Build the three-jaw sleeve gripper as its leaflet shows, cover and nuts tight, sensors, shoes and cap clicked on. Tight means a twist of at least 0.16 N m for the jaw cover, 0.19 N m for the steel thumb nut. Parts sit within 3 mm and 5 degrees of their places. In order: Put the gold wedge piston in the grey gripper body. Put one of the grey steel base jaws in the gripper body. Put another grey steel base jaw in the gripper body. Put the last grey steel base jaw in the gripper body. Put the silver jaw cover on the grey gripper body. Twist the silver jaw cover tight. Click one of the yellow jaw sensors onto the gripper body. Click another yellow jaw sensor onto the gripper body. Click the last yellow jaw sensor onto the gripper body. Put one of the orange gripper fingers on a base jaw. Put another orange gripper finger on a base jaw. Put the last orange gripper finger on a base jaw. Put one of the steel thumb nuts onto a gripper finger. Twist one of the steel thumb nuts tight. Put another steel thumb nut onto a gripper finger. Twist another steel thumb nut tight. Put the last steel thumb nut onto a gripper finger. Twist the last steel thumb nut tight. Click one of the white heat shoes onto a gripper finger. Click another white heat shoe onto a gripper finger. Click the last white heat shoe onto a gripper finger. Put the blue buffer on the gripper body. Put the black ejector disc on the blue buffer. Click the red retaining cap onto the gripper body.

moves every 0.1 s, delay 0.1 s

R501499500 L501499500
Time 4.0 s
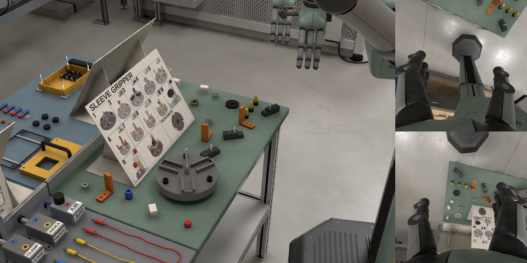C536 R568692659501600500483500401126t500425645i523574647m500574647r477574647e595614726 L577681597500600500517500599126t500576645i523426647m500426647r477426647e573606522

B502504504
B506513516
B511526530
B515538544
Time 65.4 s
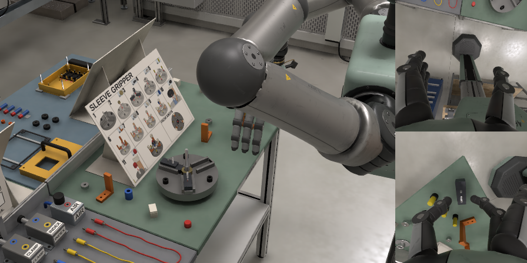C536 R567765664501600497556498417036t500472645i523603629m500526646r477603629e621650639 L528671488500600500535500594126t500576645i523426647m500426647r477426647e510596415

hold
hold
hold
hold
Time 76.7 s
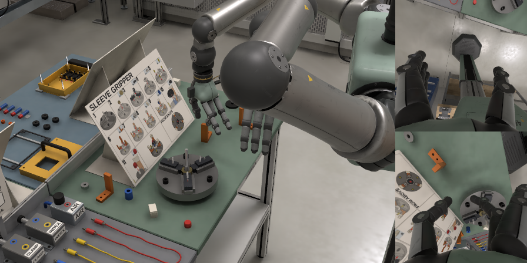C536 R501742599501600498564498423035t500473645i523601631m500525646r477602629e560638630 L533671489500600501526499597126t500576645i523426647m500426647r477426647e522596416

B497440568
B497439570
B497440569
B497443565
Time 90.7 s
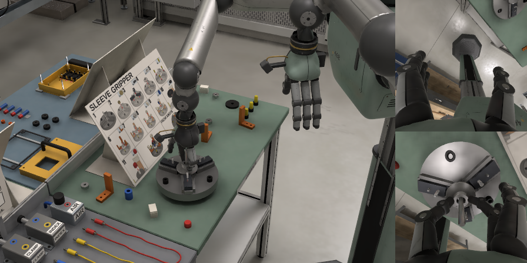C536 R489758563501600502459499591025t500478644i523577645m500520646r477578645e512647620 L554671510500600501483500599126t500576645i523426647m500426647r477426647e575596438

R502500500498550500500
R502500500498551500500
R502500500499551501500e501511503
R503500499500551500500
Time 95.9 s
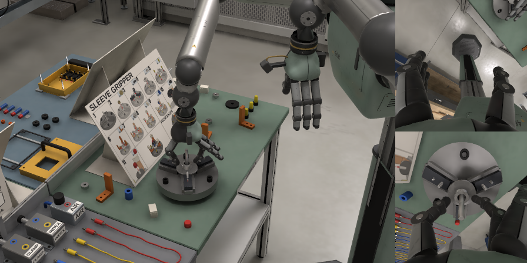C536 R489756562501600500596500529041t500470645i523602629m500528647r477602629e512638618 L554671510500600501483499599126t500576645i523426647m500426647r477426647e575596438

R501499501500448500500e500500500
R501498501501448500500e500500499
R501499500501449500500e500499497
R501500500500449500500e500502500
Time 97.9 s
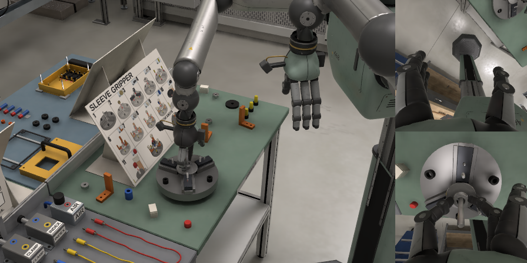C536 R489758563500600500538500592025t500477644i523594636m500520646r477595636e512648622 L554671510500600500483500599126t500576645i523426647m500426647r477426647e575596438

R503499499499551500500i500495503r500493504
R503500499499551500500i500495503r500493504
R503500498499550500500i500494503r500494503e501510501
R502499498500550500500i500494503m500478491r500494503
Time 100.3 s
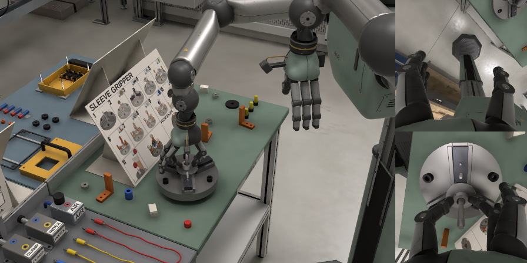C536 R489758562501600499401500488024t500478644i523578645m500520646r477578645e514661626 L554671510500600501483499599126t500576645i523426647m500426647r477426647e575596438

Rt500508498m500488497
R502499501500499500500t500499500m500499500
R502499501500498500500m500500499
R501499500500497500500t500499500m500500499
R501495500500490500500t500499500e498493496
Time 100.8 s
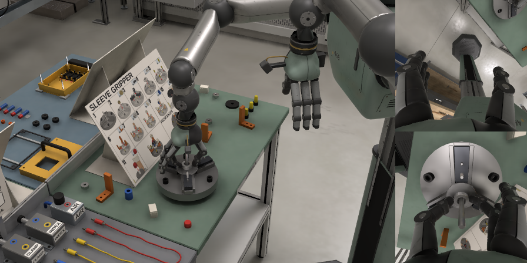C536 R489758562500600499401500485028t500476644i523578645m500522646r477578645e514661626 L554671510500600501483499599126t500576645i523426647m500426647r477426647e575596438

R501492500500479500500t500498500m500499500e497482496
R501493500500465500500t500494500i500502499m500504500r500502499e497480496
R500496500500455500500i500513493m500506500r500513493e497485494
R500499500500451500500i500514492r500518489e498490495
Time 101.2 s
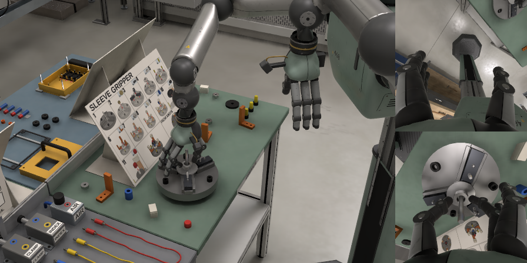C536 R489756562500600499414500448033t500473645i523579645m500524646r477579645e513655625 L554671510500600500483500599126t500576645i523426647m500426647r477426647e575596438

R500499501500448500500i500514492r500518488
R501499501500448500500i500513491r500512491
R501499500500449500500i500511492r500508494
R501499501501450500500i500507494r500505496
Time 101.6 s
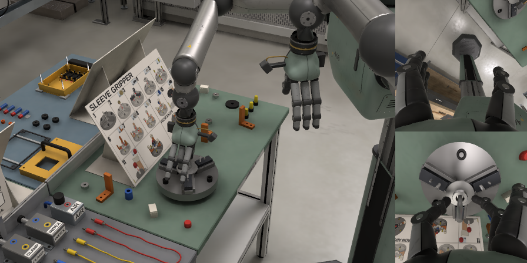C536 R489756562501600499475499403040t500470645i523597634m500528646r477598633e512651624 L554671510500600501483500599126t500576645i523426647m500426647r477426647e575596438

R501499500501449500500
R501499500500449500500i500502498r500501499
R501499501500449500500r500501499e499487494
R501499502500449500500
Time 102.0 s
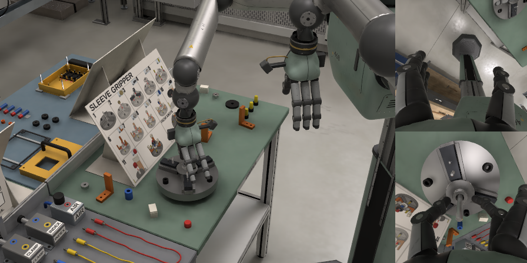C536 R489756562501600499550499413041t500470645i523602630m500529646r477602630e512647622 L554671510500600501483499599126t500576645i523426647m500426647r477426647e575596438

R501499501500450500500
R501499501501449500500
R501498501501449501500e500486489
R501498500500448500500e500491493
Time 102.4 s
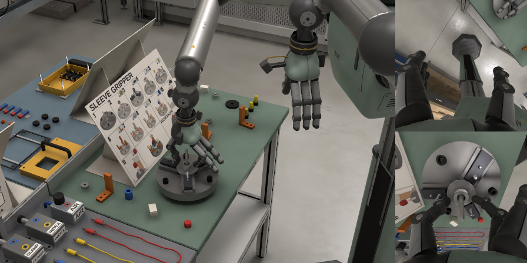C536 R489756562500600500596499472041t500470645i523602629m500529646r477602629e512641619 L554671510500600500483500599126t500576645i523426647m500426647r477426647e575596438

R501499500500449500500e500500500
R501500502501450500500e500501499
R501500502501449500500e500501498
R500499500500449500500e500502501
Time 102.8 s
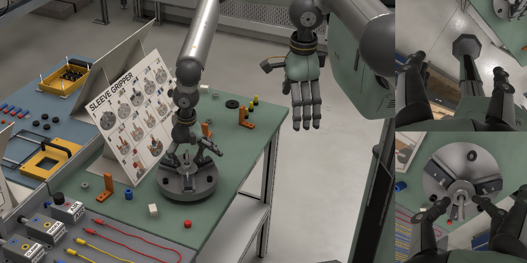C536 R489756563500600500588500548041t500470645i523602629m500529646r477602629e512639618 L554671510500600501483500599126t500576645i523426647m500426647r477426647e575596438

R501499501500449500500e500501499
R501499501501449500500e499501498
R501499500501449500500e499500496
R501500501501449500500e500502499
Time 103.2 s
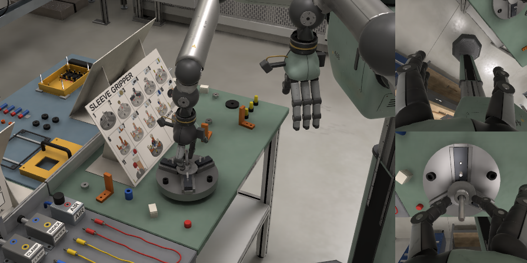C536 R489756563501600500530500595041t500470645i523602629m500529646r477602629e512638618 L554670510500600501483499599126t500576645i523426647m500426647r477426647e575596438

R501500501500449500500
R500498500500449500500e500500500
R500499500500450500500t500501500m500499500
R501503501500461500500t500505500m500496500
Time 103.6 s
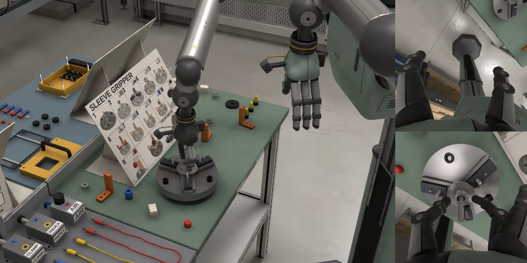C536 R489756562500600499455501589041t500470645i523602629m500529646r477602629e512638618 L554671510500600501483499599126t500576645i523426647m500426647r477426647e575596438

R501506500500475500500t500508500m500492500
R501505500500488500500
R501502500500500500500t500504499i500499501m500494499r500499501
R501500501500522500500t500508497i500494505m500488496r500494505
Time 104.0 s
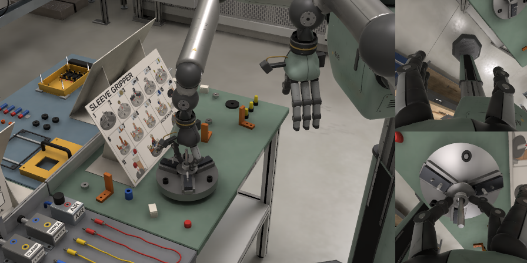C536 R489758562501600499429501570029t500476645i523602629m500522646r477602629e512637615 L554671510500600501483499599126t500576645i523426647m500426647r477426647e575596438

R501500502500541500500t500513495m500480492
R502500502500550500500t500513495i500494505m500480492r500494505
R503499501500551500500t500515496i500494505m500478492r500494505
R504499500500551500500i500493505m500479492r500493505
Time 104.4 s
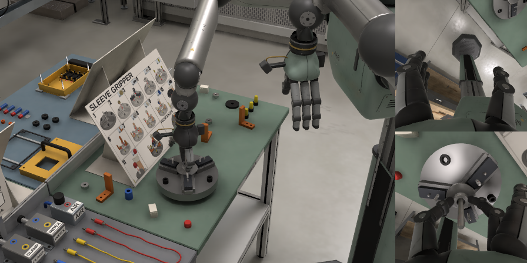C536 R489758563501600499481501598025t500477644i523596634m500520645r477596634e512642618 L554671510500600501483499599126t500576645i523426647m500426647r477426647e575596438

R504500500499551500500i500493505r500493505
R504500500499551500500t500514495i500493504r500493504
R504500499500550500500i500493504r500493504
R504500498500551500500
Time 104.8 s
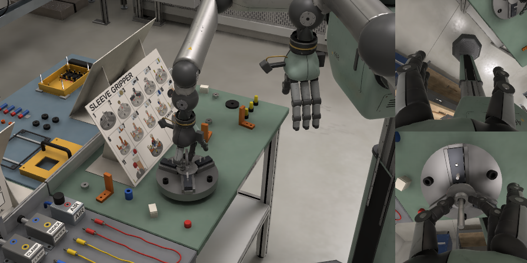C536 R489758563500600499555500584025t500478644i523588640m500521645r477588640e512648622 L554671510500600500483500599126t500576645i523426647m500426647r477426647e575596438

R504500498499551500500i500494503r500494503
R504500497499550500500e501511501
R504500497500551500500i500495502r500495502
R503500497500551500500i500496502r500495502
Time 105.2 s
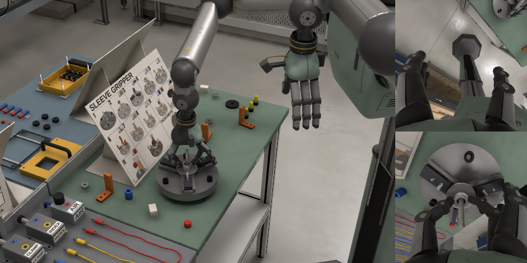C536 R489758563500600500598500522025t500478644i523582643m500521645r477582643e513654625 L554671510500600500483500599126t500576645i523426647m500426647r477426647e575596438

R503500496499550500500
R502500496499550500500
R501500496499550500500e500501498
R501500496499551501500e499499496
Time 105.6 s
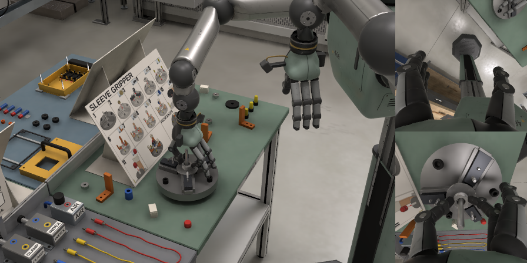C536 R489758563501600500585499448025t500478644i523578645m500520645r477578645e514659626 L554671510500600500483500599126t500576645i523426647m500426647r477426647e575596438

R501500496500551501500e500503497
R500500497499552500500e500503498
R499500497499550500500
R499500498500551501500e499500495
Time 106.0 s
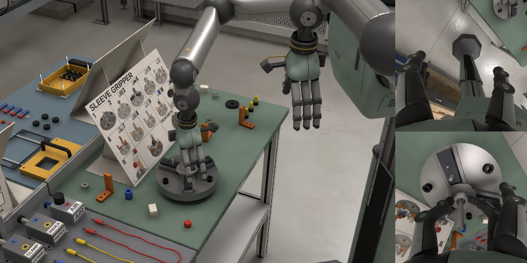C536 R490758563501600499525499403025t500478644i523578645m500520645r477578645e514659625 L554671510500600500483500599126t500576645i523426647m500426647r477426647e575596438

R499500499500550501500e499496497
R499500499499550501500e499498498
R499500500499551501500e500499500
R499500500499551500500
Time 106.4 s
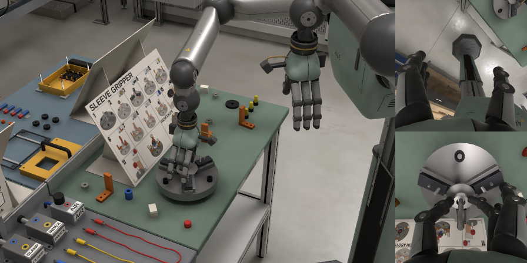C536 R490758562500600500451500413025t500478644i523578645m500520645r477577645e513659625 L554671509500600501483499599126t500576645i523426647m500426647r477426647e575596438

R499500501500551500500e500500498
R499500501500551501500
R500500501500548501500
R501500502500529500500e501506500
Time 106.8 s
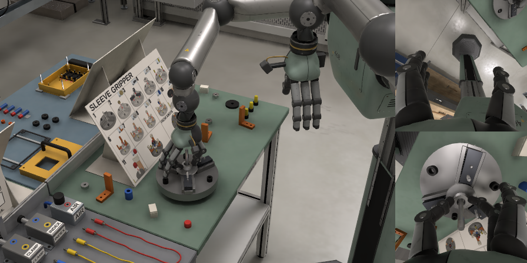C536 R489758562500600500404500471025t500478644i523578645m500520645r477577645e513660625 L554671509500600501483499599126t500576645i523426647m500426647r477426647e575596438

R501500502500510500500
hold
hold
Rt500511497m500484495
R501500502500498500500t500504499m500494499
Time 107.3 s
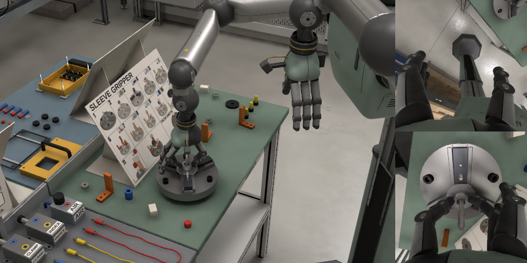C536 R489758562500600499401500488025t500478644i523578645m500520645r477577645e514661625 L554671509500600501483499599126t500576645i523426647m500426647r477426647e575596438

Rt500499500m500500499
R501499502500497500500m500500499
R501496502500489500500t500499500m500500499
R501492501500478500500t500499500m500501500
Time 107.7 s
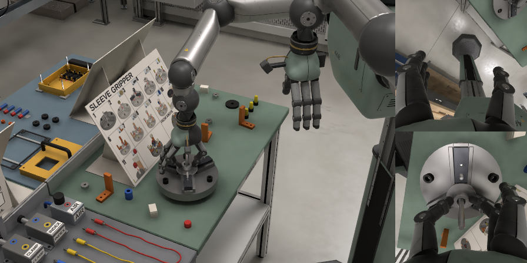C536 R489758562500600499401500486028t500476644i523578645m500522646r477577645e514661626 L554671510500600501483499599126t500576645i523426647m500426647r477426647e575596438

R501493500500465500500t500497500m500502500e498487498
R501497500500454500500t500495500i500508496m500504501r500508496
R501499500500450500500i500514492m500505501r500514492
R501499500500449500500i500516491r500514492
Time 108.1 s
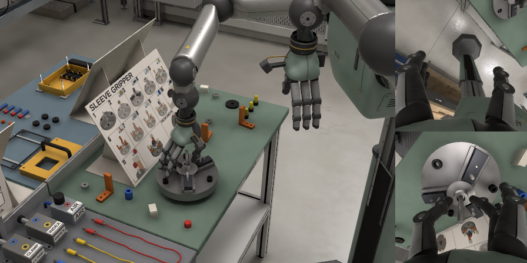C536 R489756563501600499420500440033t500474645i523580645m500524646r477579644e513656625 L554671510500600500483500599126t500576645i523426647m500426647r477426647e575596438

R501499500501448500500t500498500i500513491r500513492e498487493
R501498500501449500500i500511492r500509494
R501498500500450500500i500504496r500508494
R501499500500449500500i500507494m500501500r500507495
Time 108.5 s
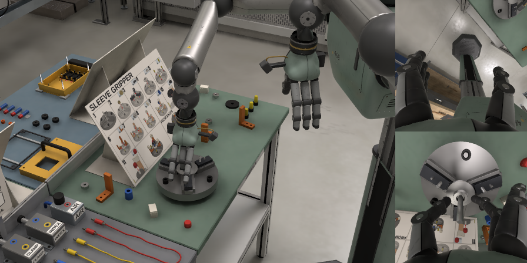C536 R489756562500600500484500401039t500471645i523596635m500528646r477595635e512651623 L554671510500600500483500599126t500576645i523426647m500426647r477426647e575596438

R501499501500449500500i500504496e499486493
R501499501500449500500
R500499501500450500500i500504496r500501499
R501499501501449500500i500502498
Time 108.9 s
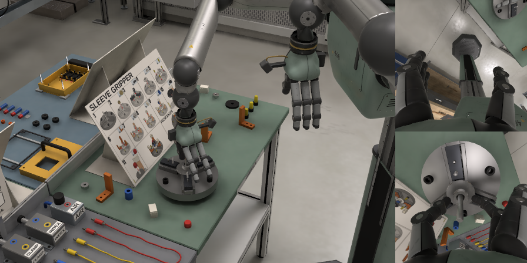C536 R489756562500600499558499418040t500470645i523599633m500528646r477602630e512646622 L554671510500600501483500599126t500576645i523426647m500426647r477426647e575596438

R501499500501449500500e499486491
R501499500500449500500
R501499501500449500500i500505496
R501499501500449500500e500496496
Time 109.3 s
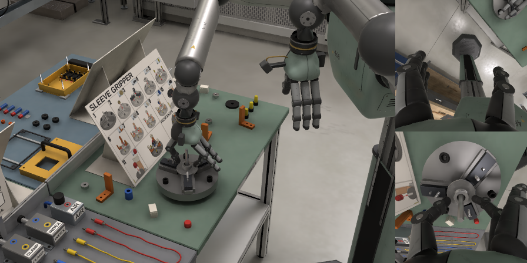C536 R489756562501600499598499482040t500470645i523597634m500528646r477603629e512640618 L554671510500600501483500599126t500576645i523426647m500426647r477426647e575596438

R501499501501449500500e500500499
R500499502501449500500i500503497e500500499
R501499501500449500500e500502501
R501499500500449500500i500502498e500502501
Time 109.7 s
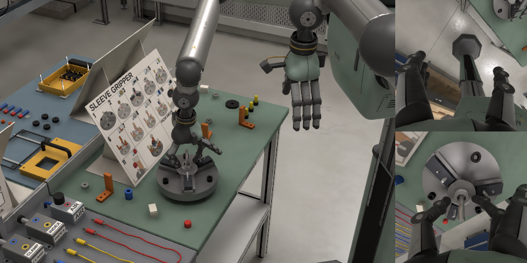C536 R489756563501600500583500556040t500470645i523601631m500528646r477603629e512639617 L554671510500600500483500599126t500576645i523426647m500426647r477426647e575596438

R501500501501449500500i500503497e499504499
R501499501501448500500
R501500501500449500500e500499498
R501500500500449500500e500506502
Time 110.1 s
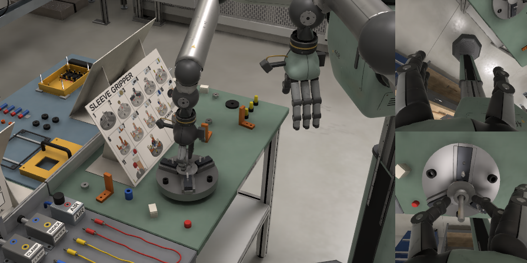C536 R489756563501600500520500598040t500470645i523600631m500528646r477603629e512638617 L554670510500600501483499599126t500576645i523426647m500426647r477426647e575595438

R500498500500449500500i500503498
R500499501500451500500t500501500m500499500
R501503500500462500500t500505500m500495500
R501506500501475500500t500508500m500492500
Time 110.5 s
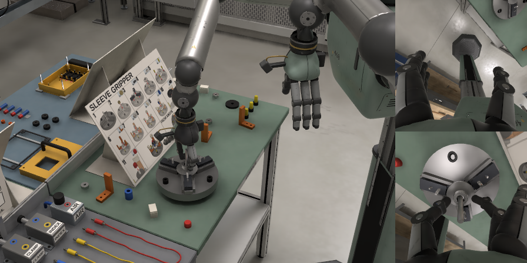C536 R489756563501600499447501585040t500470645i523601630m500528646r477603629e512637617 L554671510500600501483500599126t500576645i523426647m500426647r477426647e575596438

R500504500500487501500t500501500m500499500
R500502501500500501500t500505499i500498501m500493498r500498502
R501500501500522500500t500509497i500494505m500485495r500494505
R502500501499541500500t500516495i500494505m500477492r500494505
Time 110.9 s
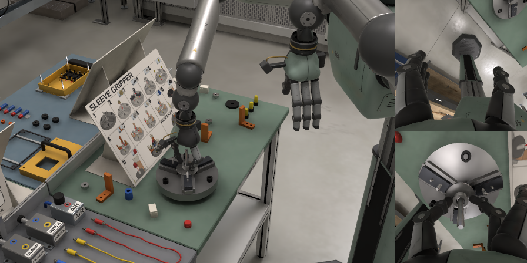C536 R489758562500600500430500571031t500474645i523602630m500523646r477603629e512637615 L554671509500600501483499599126t500576645i523426647m500426647r477426647e575596438

R502500501499549500500i500494505r500494505
R502500501500551500500t500515495i500494505m500479492r500494505
R503500501500551500500i500493505r500494505
R503500500499551500500i500493504r500493505
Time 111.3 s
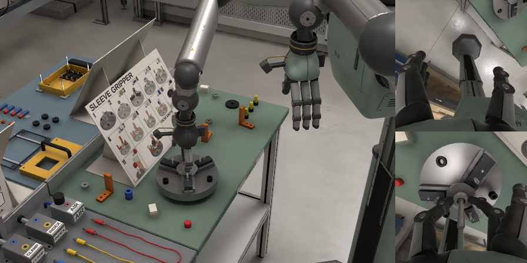C536 R489759563500600500491501600025t500477644i523595635m500520645r477596635e512643619 L554671510500600501483500599126t500576645i523426647m500426647r477426647e575596438

R503500500499551500500i500493504
R503500499500551500500i500493504
R503500499500551500500i500493504r500498501
R503500498499551500500i500493504r500498501
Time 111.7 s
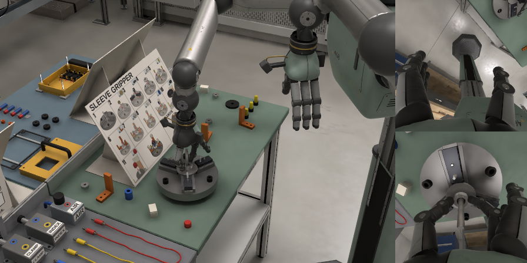C536 R489759563500600500563500578025t500477644i523586641m500520645r477589640e512649622 L554671510500600500483500599126t500576645i523426647m500426647r477426647e575596438

R503500498499551500500i500494503r500497502e501512502
R503500498499551500500r500496502
R502500497500551500500
R502500497500551500500
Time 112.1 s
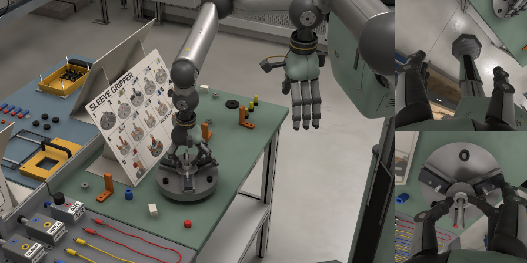C536 R489758563501600499599499512025t500477644i523579644m500520645r477586642e513655625 L554671510500600500483500599126t500576645i523426647m500426647r477426647e575596438

R502500497499551501500i500499500r500498501
R502500497499547501500r500497501e501509500
R501500497500529500500
R501500498500510500500
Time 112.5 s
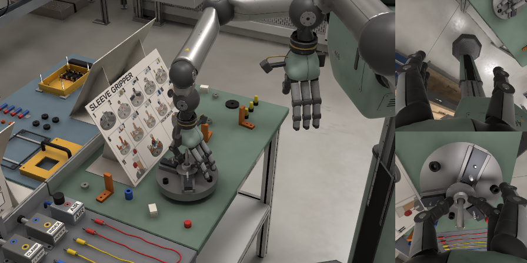C536 R489758563500600499581499441025t500477644i523578645m500520645r477582643e514660626 L554671510500600500483500599126t500576645i523426647m500426647r477426647e575596438

Rr500497501
hold
R501500498500502500500t500518493i500501500m500474489r500499500
R501500498499519500500t500528487i500502500m500461478r500501500e498496495
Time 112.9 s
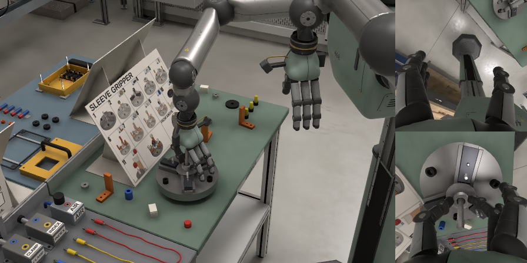C536 R489758563501600500575499434025t500477644i523578645m500520645r477579645e514660626 L554671510500600500483500599126t500576645i523426647m500426647r477426647e575596438

R501500497499533501500t500531485i500501500m500458474r500501500
R500500498500525501500i500499500m500458474
Rr500499501
Rt500531485
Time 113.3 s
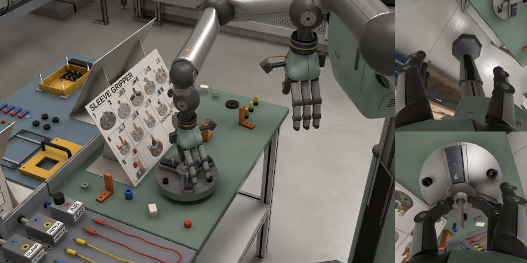C536 R489759563501600500549499413024t500477644i523579645m500519645r477579645e514660626 L554671510500600500483500599126t500576645i523426647m500426647r477426647e575596438

Rr500498500
R500500498500501500500r500499500
R500500498500507500500
R500500498499512501500e499496498
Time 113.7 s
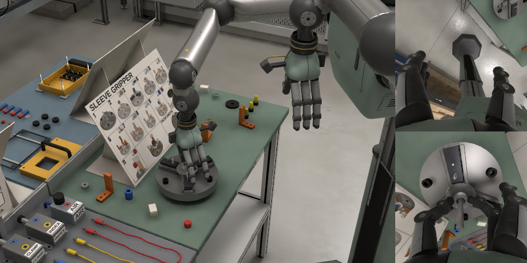C536 R489759563501600500546500411024t500477644i523578645m500519645r477577645e514660625 L554671510500600500483500599126t500576645i523426647m500426647r477426647e575596438

R500500498499509501500
hold
hold
R500500498500506500500
